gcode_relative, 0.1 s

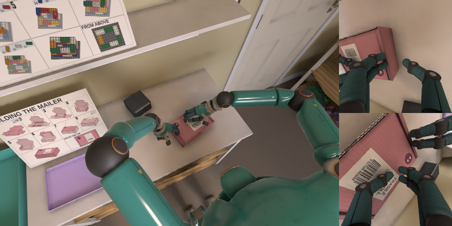R 510 -15 86, 24 55 -80, 33 72 61, 10, tips 0 -14 145, 12 14 147, -12 14 147. L 475 106 72, 0 -36 -93, 4 93 -36, 34, tips 0 24 145, 12 -29 148, -12 -26 148. Base. Camera 169 238 891, 45 -19 -87, -41 -91 -1

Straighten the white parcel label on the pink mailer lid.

T1 G91 G1 X-0.1 Y-9.0 Z-0.2 A0.0 B0.0 C0.0 S23.2
T2 G91 G1 X0.0 Y0.0 Z0.0 A0.0 B0.0 C0.0 S20.6
